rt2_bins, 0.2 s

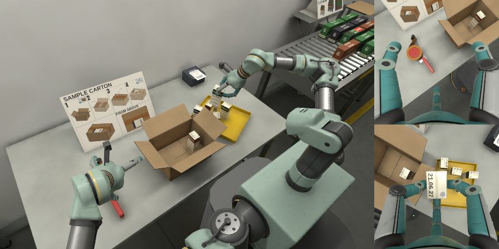R 542 -244 302, 42 21 -89, 4 -98 -21, 33, tips 0 -27 146, 24 14 146, -16 10 144. L 401 356 346, 52 -37 -77, -19 -93 32, 142, tips 0 82 147, 71 -41 147, -71 -41 147. Base. Camera -22 440 1015, 51 -44 -74, -60 -80 6

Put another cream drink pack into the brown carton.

0 130 157 128 128 128 154 223 128 128 128 128 128 128 128 128 128 128 128 128 128 128 128 0 128 128 128 128 128 128 128 128 128 128 128 128
